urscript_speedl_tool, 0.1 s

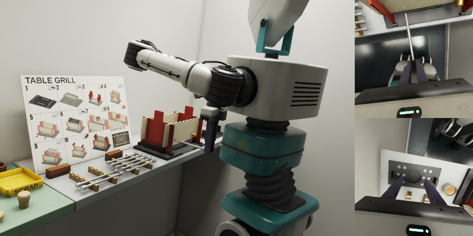R 234 333 1484, 0 100 0, -54 0 -84, 73. L 159 327 1010, 1 100 -1, 56 0 83, 15. Base. Camera 397, 2 21 98, 99 -12 0

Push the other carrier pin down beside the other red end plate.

speedl(in_tool([0.000, 0.000, 0.000, 0.00, 0.00, 0.00]), a=5) # right
rq_move(110) # right
speedl(in_tool([0.032, -0.005, -0.001, 0.00, -0.01, -0.08]), a=5) # left
rq_move(255) # left
set_base([0.000, 0.000, 0.00])
